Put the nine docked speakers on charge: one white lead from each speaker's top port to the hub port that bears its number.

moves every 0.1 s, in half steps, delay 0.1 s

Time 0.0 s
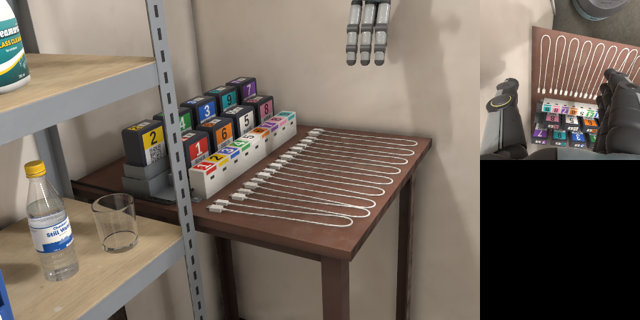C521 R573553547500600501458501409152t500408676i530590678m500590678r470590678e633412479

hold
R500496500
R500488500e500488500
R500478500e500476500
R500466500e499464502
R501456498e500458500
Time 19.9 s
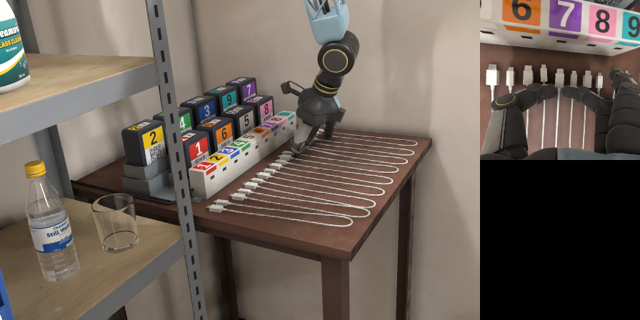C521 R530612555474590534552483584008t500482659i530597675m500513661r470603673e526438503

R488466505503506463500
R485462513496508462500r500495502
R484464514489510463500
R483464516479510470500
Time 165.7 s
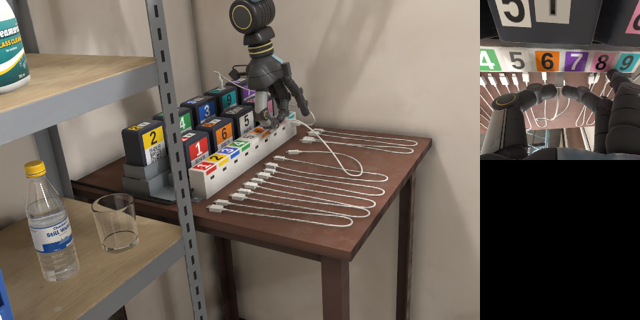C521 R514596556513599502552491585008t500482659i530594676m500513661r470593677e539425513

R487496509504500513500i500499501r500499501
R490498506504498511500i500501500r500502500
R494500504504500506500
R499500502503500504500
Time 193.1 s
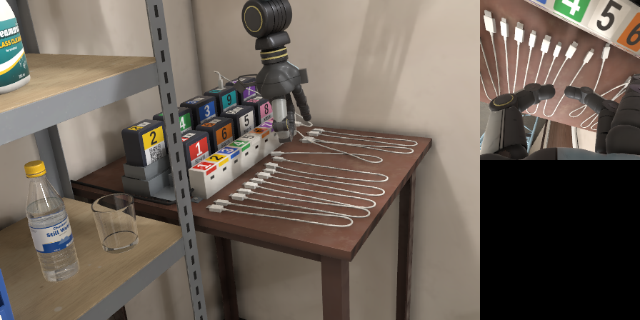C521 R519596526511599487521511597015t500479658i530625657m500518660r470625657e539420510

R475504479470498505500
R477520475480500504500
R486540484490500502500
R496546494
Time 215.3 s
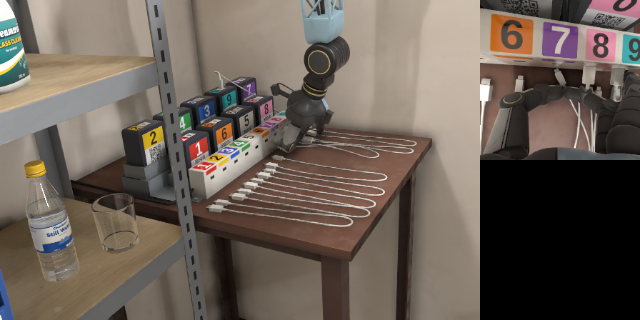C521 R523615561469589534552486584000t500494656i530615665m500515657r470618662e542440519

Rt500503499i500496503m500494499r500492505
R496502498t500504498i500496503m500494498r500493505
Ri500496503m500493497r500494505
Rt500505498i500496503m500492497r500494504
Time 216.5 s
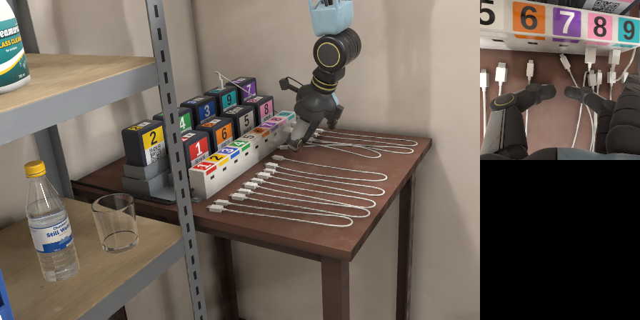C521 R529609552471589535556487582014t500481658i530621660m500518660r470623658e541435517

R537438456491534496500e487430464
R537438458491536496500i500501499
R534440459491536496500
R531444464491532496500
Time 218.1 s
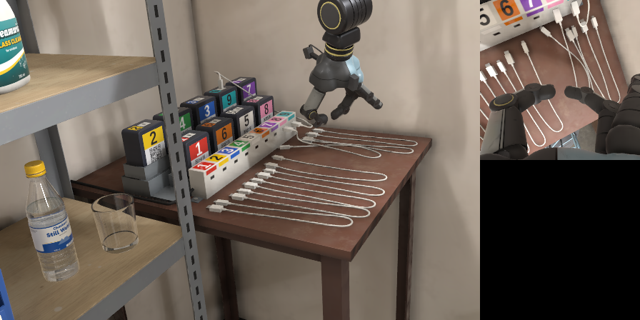C521 R546592537494592538588487546015t500480658i530625657m500518660r470625657e533414502

R518510491516536495500
R520510492516538495500
R520510492513538496500e433538429
R519510494513540497500e440536432
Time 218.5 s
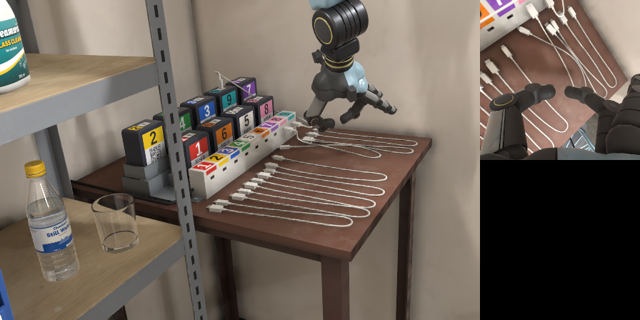C521 R549593536506589545595481525015t500480658i530625657m500518660r470625657e524419493

R517510493512540499500
R520510492509540500500
R520510492506540501500
R519510494503540504500
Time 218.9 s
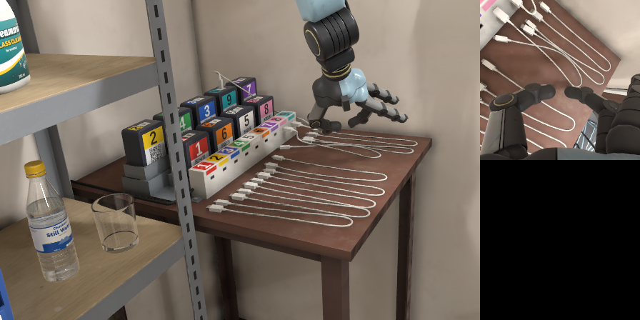C521 R554596534520586547598481492015t500480658i530625657m500518660r470625657e513426481

R519510494500538504500
R521510493500538504500
R521510493497538505500
R521510493495538506500
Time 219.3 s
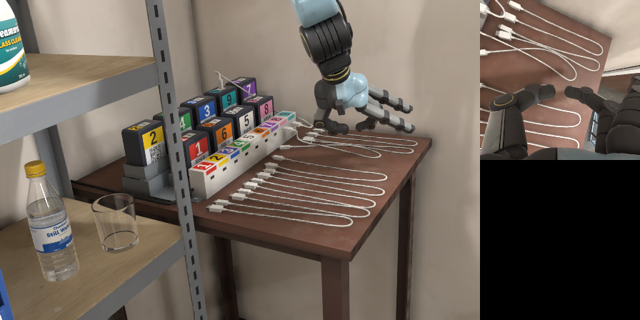C521 R558598533528586542594485469015t500480658i530625657m500518660r470625657e512428479

R529512492493534505500
R538516490493528505500
R545520487496518503500
R546522485
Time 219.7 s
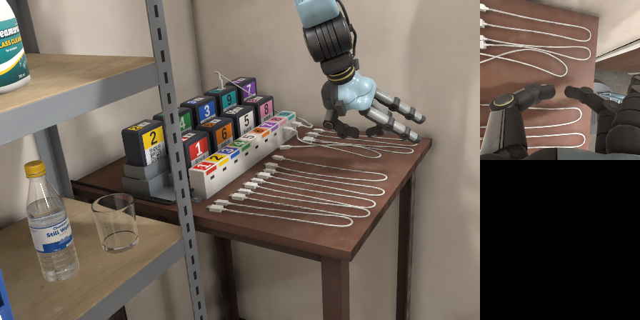C521 R564600530532589531585487450015t500480658i530625657m500518660r470625657e513430482

R530516488
hold
hold
hold
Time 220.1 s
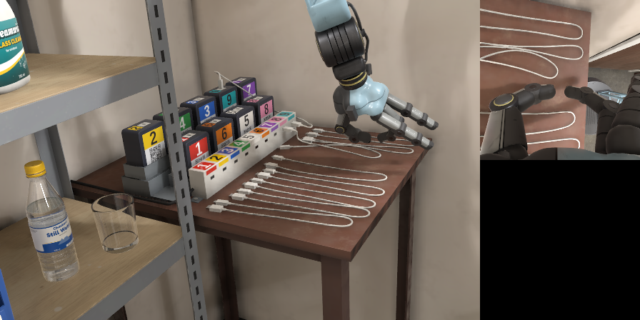C521 R569603529533589531585487449015t500480658i530625657m500518660r470625657e518431491

hold
hold
R511514514500512500500
R520528528500526500500
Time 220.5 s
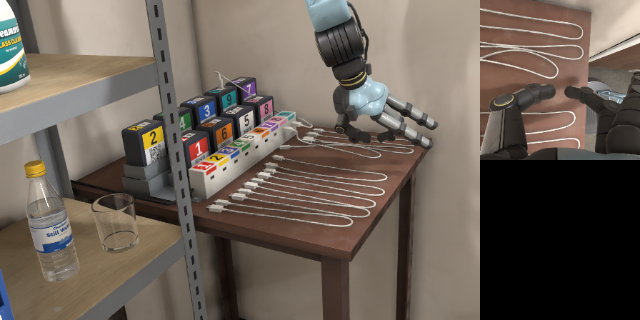C521 R570604530534589530583487446015t500480658i530625657m500518660r470625657e518432491

R524538537500534500500
R521538535500532500500
R514536525500520500500
R510534516500510500500
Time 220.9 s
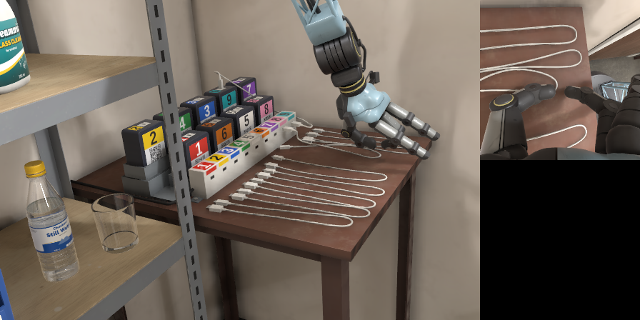C521 R574611535539589522571486431015t500480658i530625657m500518660r470625657e511444484

R508528511
R504522504
R499510502
hold
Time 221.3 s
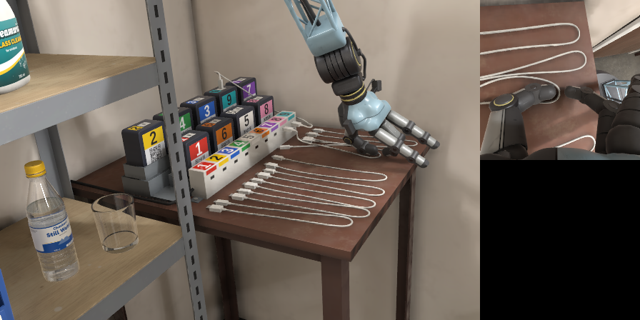C521 R575615538539589522570487429014t500481657i530625657m500518660r470625657e510452482

R501504498
Rt500498502
hold
R499502493
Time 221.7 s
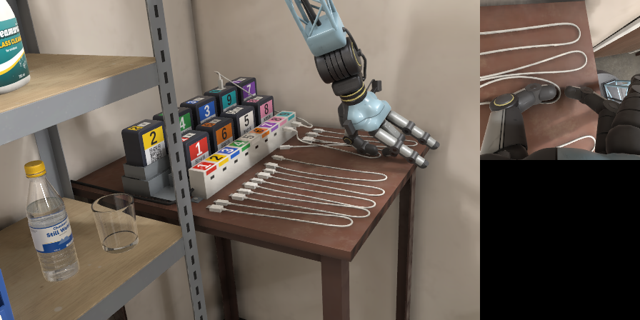C521 R575615538539590522570487429014t500481657i530625657m500518660r470625657e510452484

R496502485t500497502
R492502471t500497503
R489502459
R486502448
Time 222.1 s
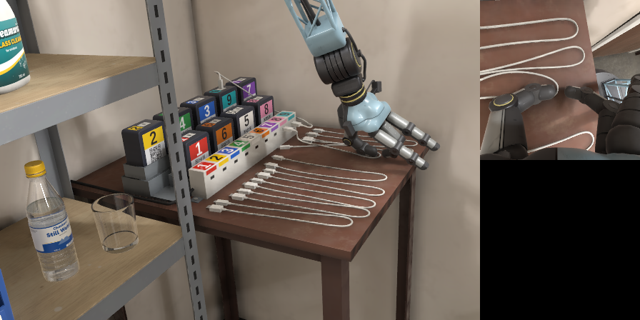C521 R574615533539589522570487429015t500480658i530625657m500518660r470625657e510450482

R485502441
R487502440
R489502445
R492502454
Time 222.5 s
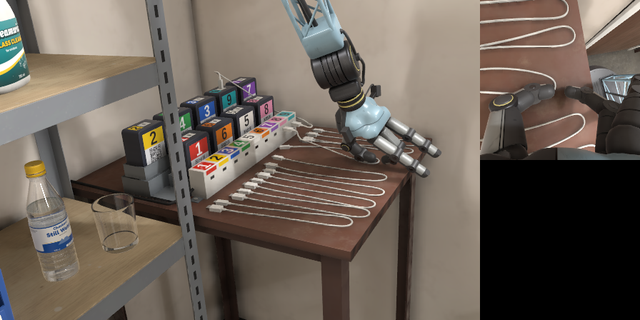C521 R571615523539589522570487429016t500478659i530625657m500518660r470625657e509447480

R494502463t500500501
R495502473
Rt500502500
Rt500503499
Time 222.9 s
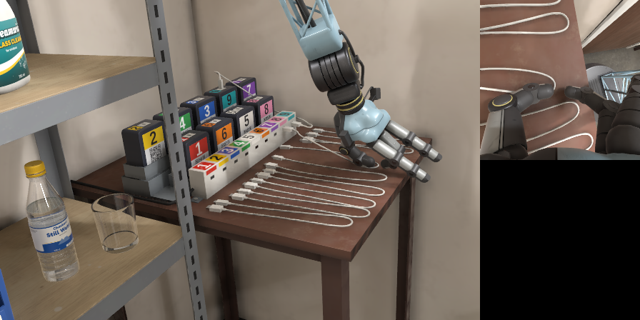C521 R569615518539590522569487429018t500477660i530625657m500518660r470625657e508446478

Rt500504499
hold
R503500495t500502498m500503500
R496480503498496499500
R489458513501492498500
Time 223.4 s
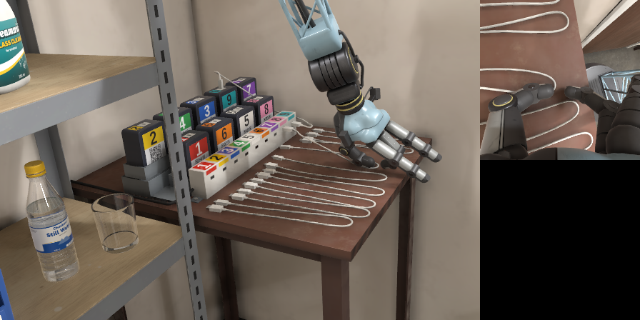C521 R569615518539590522570487429019t500477659i530625657m500519660r470625657e507445477

R481458520500480500500
R477474520500468500500t500499499
R477486524500464500500t500499500
R472490524500462500500
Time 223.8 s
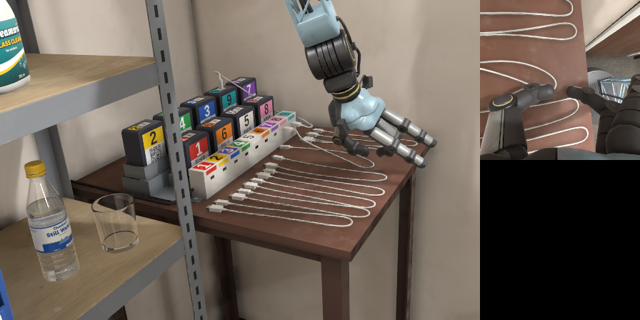C521 R565608522535589528580487441020t500478657i530625657m500521660r470625657e512436483

R468490520500462500500
R472492520500462500500t500499500
R474492525500462500500
R472492524499462502500
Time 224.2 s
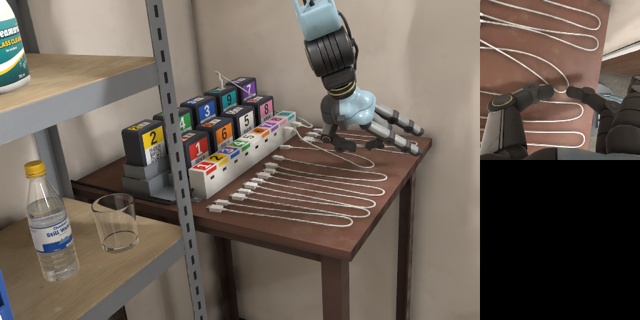C521 R560606526528589535591486461020t500478658i530625657m500521660r470625657e516433488

R471490522501462503500
R474490521501462503500
R476492521500462500500
R473492522500462500500e516490517
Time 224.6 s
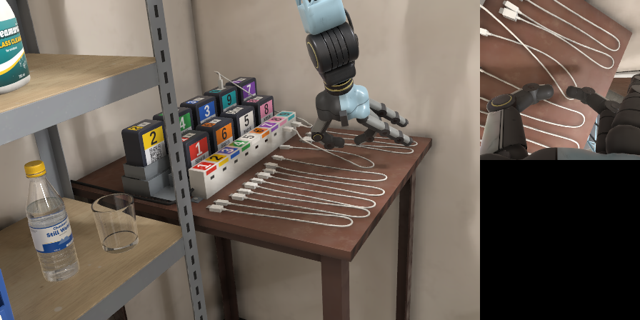C521 R554604531516589542599487490021t500477658i530625657m500521660r470625657e521429494

R472492524500462500500e519490521
R473490522499462502500e521490521
R474490525501462503500e523490525
R473492522501462503500e526490529
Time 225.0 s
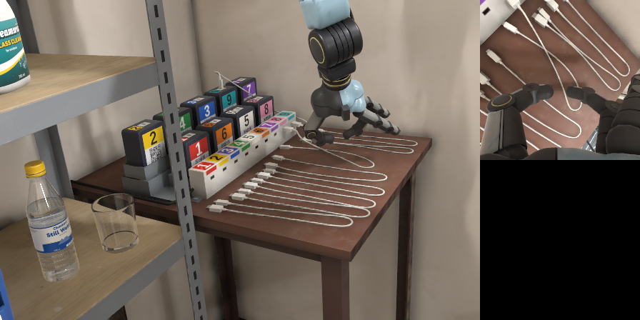C521 R549602536506589544598486514021t500477658i530625657m500521660r470625657e524427497

R473492522500462500500
R473492522500462500500
R474492525499462502500
R472492524499462502500
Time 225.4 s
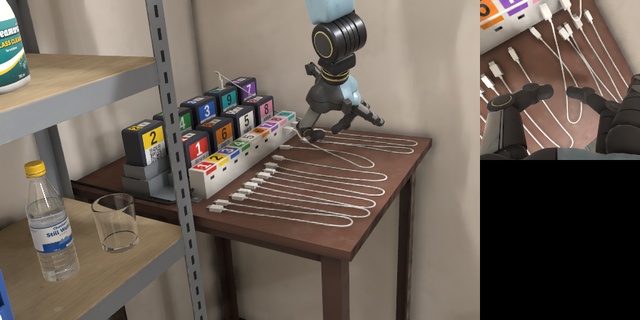C521 R542600541493589544589486542021t500477658i530625657m500521660r470625657e529425503

R469488531499466502500
R460488536500472500500
R444492546500482500500
R435504550e495506497
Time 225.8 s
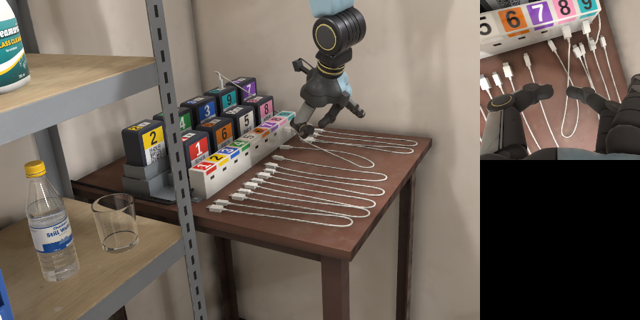C521 R535598547483589542578486561021t500477658i530625657m500521660r470625657e534423506

R449522539e489524499
R472534520e487538500
R493528505
hold
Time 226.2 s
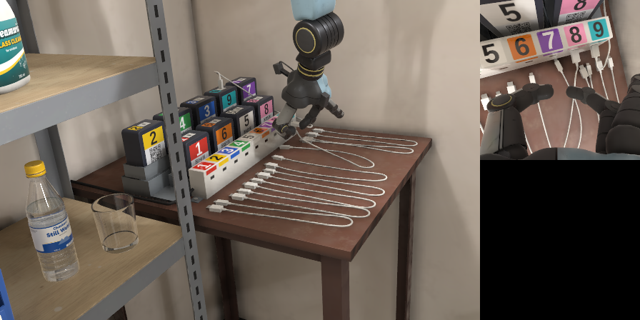C521 R526603554483590541577486563021t500477658i530625657m500521660r470625657e532428506

hold
R501500498
hold
hold
R495512511499498502500t500499500m500501500
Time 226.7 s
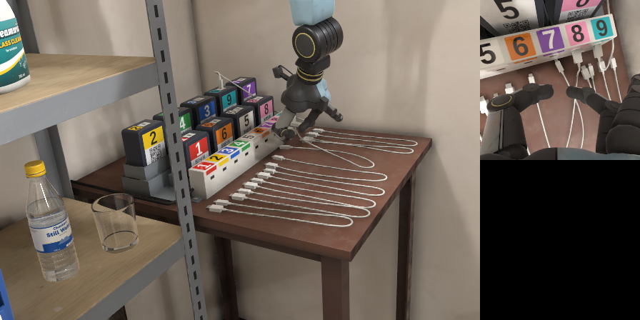C521 R526604554482589541577486562021t500477658i530625657m500521660r470625657e531428506

R490524524501496503500
R486536538501492503500
R482540540502492501500
R487538531500494500500
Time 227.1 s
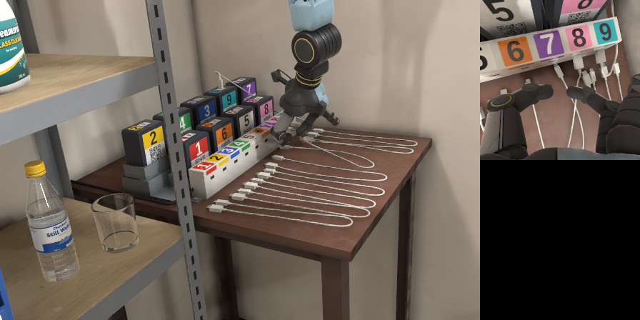C521 R524609559480589541575487565022t500476657i530625657m500522660r470625657e534435511

R489532517
R495524506
R496520503
Rm500501502
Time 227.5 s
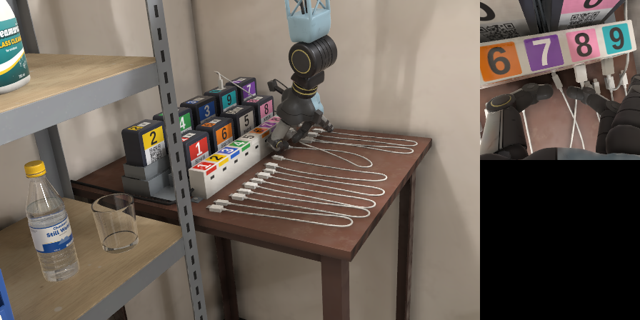C521 R522614562480589541574487566022t500476658i530625657m500521659r470625657e534440512

hold
Rt500499501m500501502
Rt500499502
hold
Rt500498502
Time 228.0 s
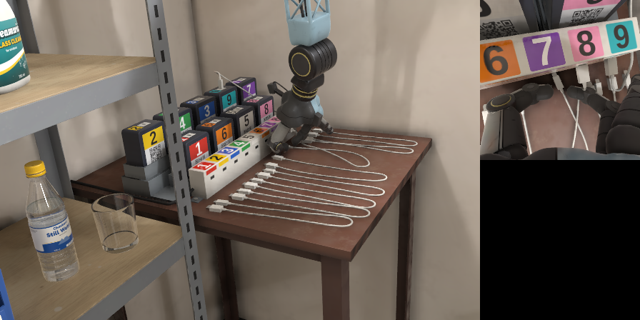C521 R522615562479589541574487566022t500477657i530625657m500522660r470625657e535440513

R499506502
Rt500498502
hold
Rt500502501m500496500
R499504502t500504501m500495500
Rm500495500
R502504501t500503501m500495500
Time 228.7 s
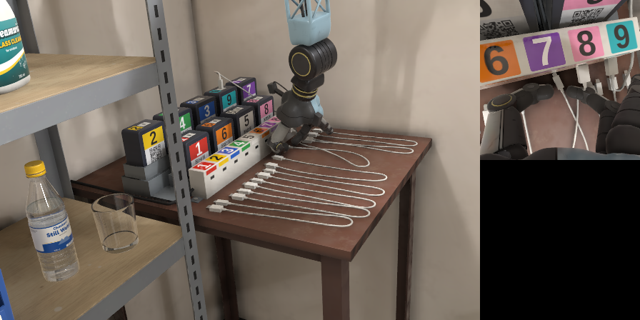C521 R522615562479589540574487566018t500479657i530625657m500520660r470625657e535440513

Rt500503501m500495500
Rm500495500
Rt500503501m500495500
Rt500503500m500495500
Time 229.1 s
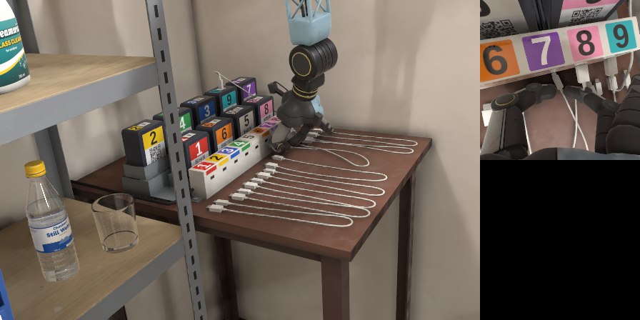C521 R522615562479589540574487566010t500482658i530625657m500516660r470625657e535440513

Rt500503500m500494499
Rt500504500m500499499
Rt500502499i500499501m500494497r500499501
Rt500507496i500495505m500486492r500496504
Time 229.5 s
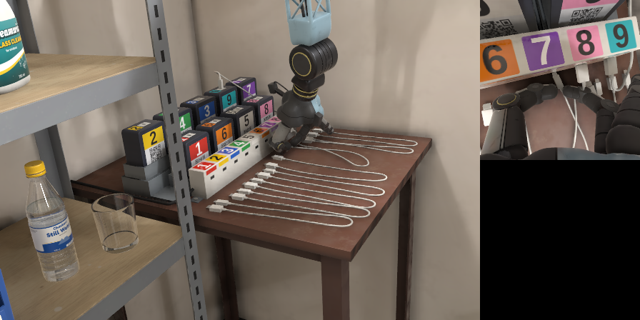C521 R522615562479589540574487566007t500485658i530625657m500515661r470625657e535440513

Rt500511493i500493506m500478487r500492507
Rt500512492i500492507m500478486r500491508
Ri500490507m500477486r500492507
Ri500493505r500491507
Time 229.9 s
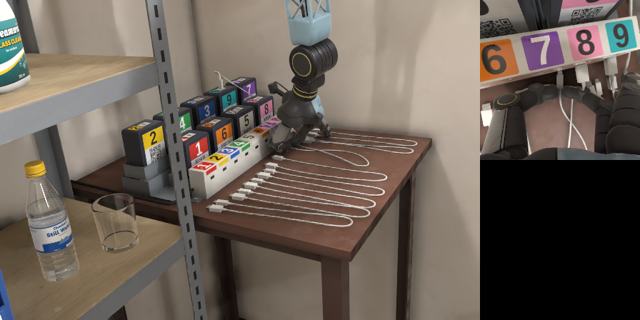C521 R522615562479589541574487566005t500485657i530615665m500513660r470618663e535440513

Ri500494504r500491506
Ri500510492r500505496
Rt500513492r500505496
Rr500507494
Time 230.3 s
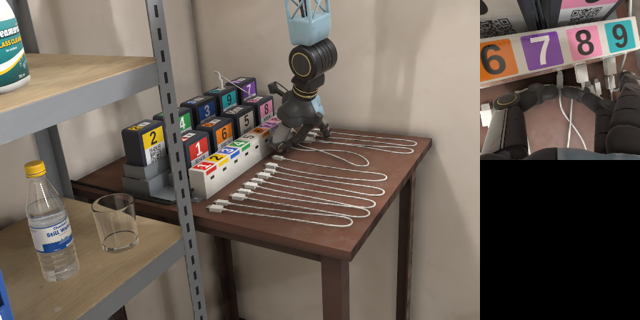C521 R522615563480589541574486566005t500485657i530618663m500513660r470619662e534440512

Ri500508493r500505495
Rr500504496
Rr500505496
Rr500505496
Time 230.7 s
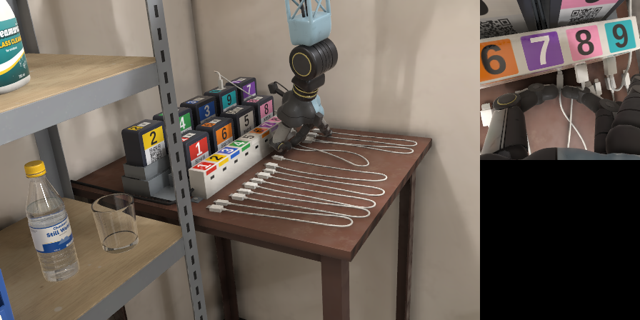C521 R522615563479589541574487566005t500485658i530625656m500513660r470621661e535440513

hold
hold
hold
R500496496t500503499i500498502m500495498
R503488490t500508496i500493506m500487493r500498502
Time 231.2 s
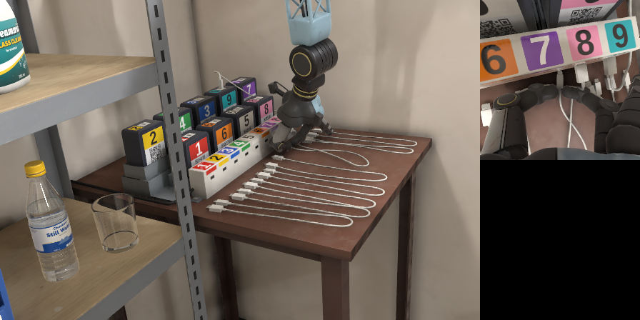C521 R522615562479589541574487566005t500485658i530626656m500513660r470623658e535440513

R502480483494496495500t500513492m500480487r500494505
R499474479488494487500t500511494i500493506m500483490r500490508
R496470480483490480500t500509495i500492506m500486492r500490508
R493470483479490476500t500508496i500492506m500488494r500492506
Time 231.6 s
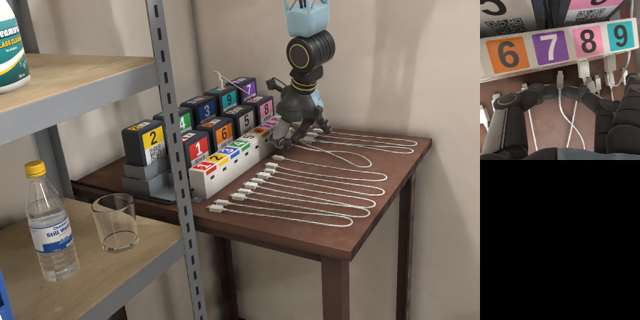C521 R522610558484593534570486570004t500485658i530617663m500513660r470612667e535434511

R493468487477488475500t500509494i500492506m500486492
R495464493477488475500t500511494i500492505m500484491
R500464496475488474500t500512493i500492505m500482489
R498462499475490474500t500513491i500492505m500480487r500499501
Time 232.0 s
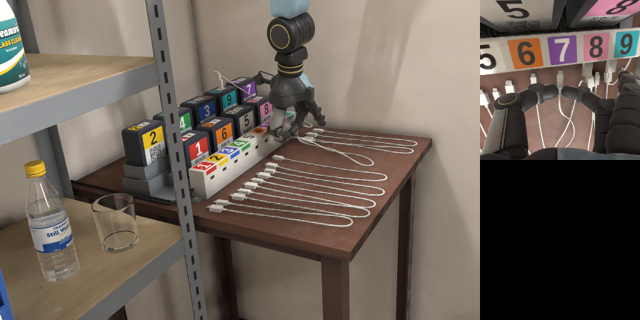C521 R522605556497598521563486577004t500485659i530608669m500513660r470609670e536428510

R494466504477490475500t500514490i500492505m500478485
R486468511479488476500i500493504m500478486e513502513
R479480514481490479500i500496502e509516513
R476488517487494487500
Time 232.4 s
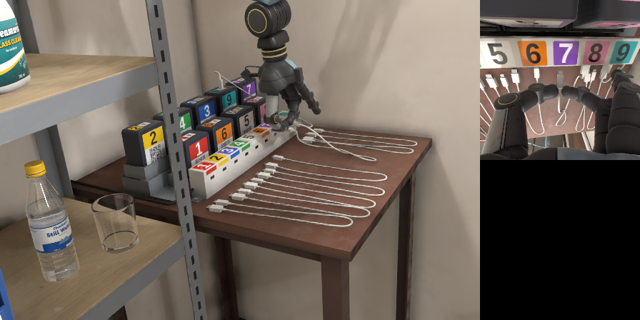C521 R520598557514599505554489584004t500485659i530599675m500513660r470608670e539426513

R480492513493498496500t500512492i500498501m500482489r500499500
R482490509499498506500t500508494i500497501m500488493r500498501
R487490509503498513500t500507495m500489494r500498501
R489492508504498515500r500495503
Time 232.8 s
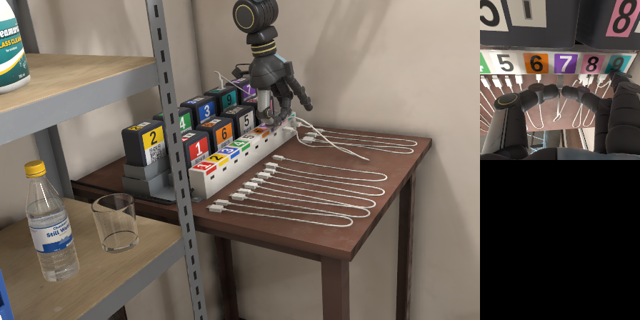C521 R516596559514599502552491585004t500485659i530597676m500513660r470606671e540427514

R492496507504500513500i500498501
R493496505504500511500
R495498502
R498498499501500503500
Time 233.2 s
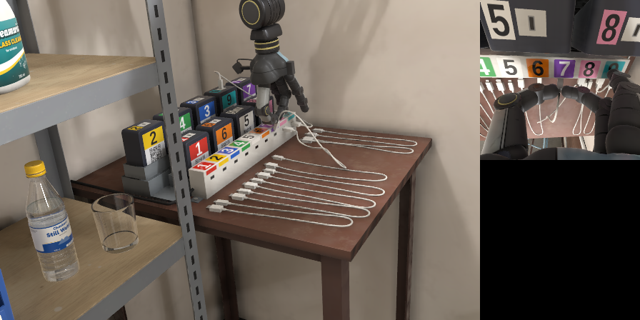C521 R515595561505600505552493585004t500485659i530595677m500513660r470602674e544424516

R506494496
R513484493
R517468493500504500500
R513456496501512498500
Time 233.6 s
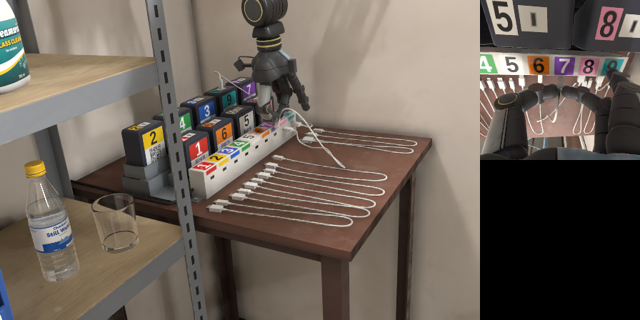C521 R516592560505600505553493584004t500485659i530594677m500513660r470602674e545420516

R508454502504522497500
R502460501504532497500t500508495i500500499
R499462502503536495500t500509494m500486492
R500462504503538495500t500511493m500484491
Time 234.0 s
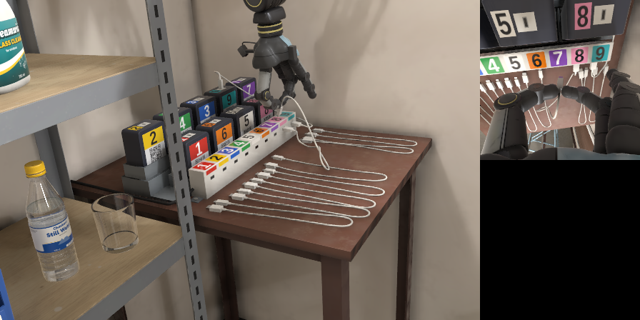C521 R518584560508600506569491572004t500485659i530594676m500513660r470602674e542413510

R500462504503538495500t500512492m500482489
R502464505504538497500t500513491m500480488
R501464507501538498500t500515490m500478486e498478486
R501464512500538500500
